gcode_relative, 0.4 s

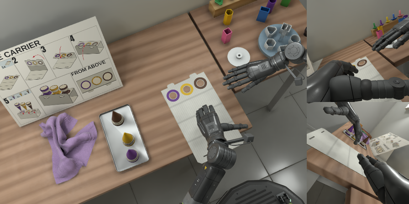R 562 -81 853, 5 32 -95, 16 93 33, 30, tips 56 104 74, 27 145 95, 5 153 102, -18 145 98, -40 120 88. L 475 109 885, 25 -29 -92, -96 2 -27, 96, tips 109 10 71, 22 -102 124, 4 -100 125, -13 -103 121, -29 -103 103. Base. Camera 192 401 2067, 36 -9 -93, -41 -91 -7

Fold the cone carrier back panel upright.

T1 G91 G1 X29.4 Y-1.0 Z-35.0 A-0.1 B0.2 C-1.3 S30.4
T2 G91 G1 X-36.9 Y-39.8 Z-13.2 A-9.8 B8.6 C-8.1 S80.4
T2 M100 (thumb) -64.6 -17.5 25.9
T2 M100 (index) -1.2 6.5 1.1
T2 M100 (middle) 0.1 0.3 0.0
T2 M100 (ring) -0.2 0.0 0.0
